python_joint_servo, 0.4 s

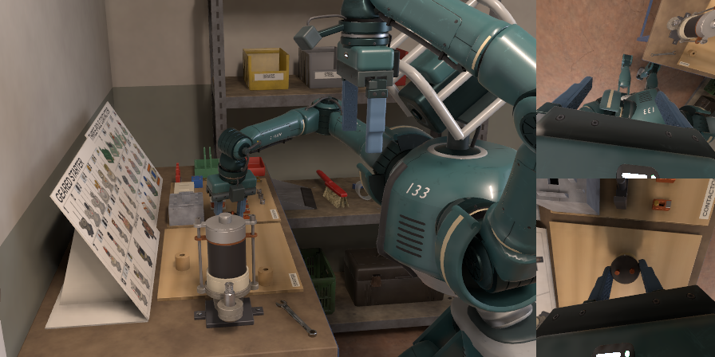R joints 125 74 -125 113 -96 91 -70, 410 -413 59, 7 -25 -97, -96 -29 0, 45. L joints 170 37 -117 93 -27 114 -125, 263 187 417, 0 0 -100, 0 -100 0, 110. Torso joints 255. Base. Camera 502 987 625, -13 -94 -32, -99 14 -1
right.servo_j([2.181, 1.285, -2.176, 1.969, -1.672, 1.583, -1.229])
right.gripper.move(0.045)
left.servo_j([2.973, 0.642, -2.034, 1.617, -0.470, 1.996, -2.183])
left.gripper.move(0.110)
torso.move(0.255)
base.move(0.000, 0.000, 0.000)

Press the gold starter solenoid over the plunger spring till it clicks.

right.servo_j([2.257, 1.206, -2.074, 1.947, -1.549, 1.731, -1.186])
right.gripper.move(0.037)
left.servo_j([2.973, 0.643, -2.034, 1.618, -0.471, 1.996, -2.183])
